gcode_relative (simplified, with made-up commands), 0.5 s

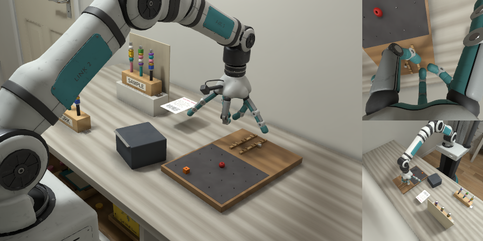R 727 48 100, 0 1 -100, 93 36 0, 21, tips 0 -19 132, 113 -37 129, 11 15 132, -11 15 133, -113 -37 129. Base. Camera -111 -565 622, 64 62 -46, 71 -70 3

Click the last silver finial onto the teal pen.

G91 G1 X46.8 Y-84.1 Z-39.8 A-0.1 B0.2 C4.7 S21.2
